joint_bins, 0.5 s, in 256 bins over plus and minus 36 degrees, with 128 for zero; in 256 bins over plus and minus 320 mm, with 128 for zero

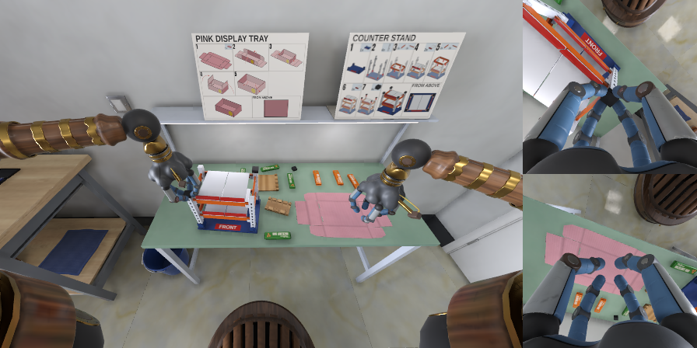R joints 84 90 -94 132 87 -87 -16, 475 -399 186, 0 0 -100, 42 91 0, 32, tips 0 -26 179, 26 0 179, 0 26 179, -26 0 179. L joints 70 101 -90 131 100 -77 56, 513 275 254, 2 -9 -100, -100 7 -3, 21, tips 0 20 178, 21 1 178, 2 -21 178, -20 0 177. Torso joints 320. Base. Head 0 46. Camera 114 -1 766, 70 0 -72, 0 -100 0

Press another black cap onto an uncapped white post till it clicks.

129 128 128 129 128 128 128 42 128 128 128 128 128 128 128 128 128 128 128 128 129 130 134 129 133 125 128 8 128 128 128 128 128 128 128 128 128 128 128 128 128 128 128 128 128 128
